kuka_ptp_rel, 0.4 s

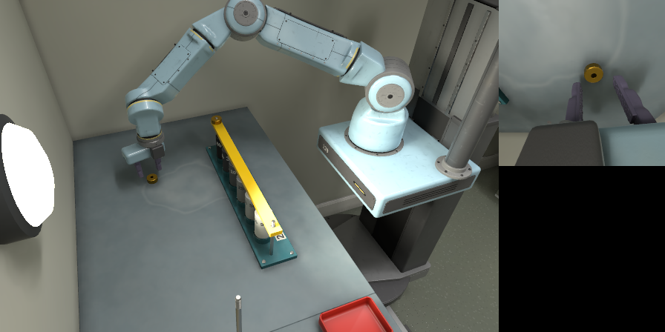R joints 31 63 35 76 -57 62 -108, 670 -138 44, 0 0 -100, 97 24 0, 42. Torso joints 502. Camera 710 698 736, -27 -71 -65, -94 35 0

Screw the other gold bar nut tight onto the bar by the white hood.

PTP_REL {A1 -0.30, A2 0.49, A3 -0.17, A4 -0.69, A5 -0.16, A6 0.60, A7 -1.26}
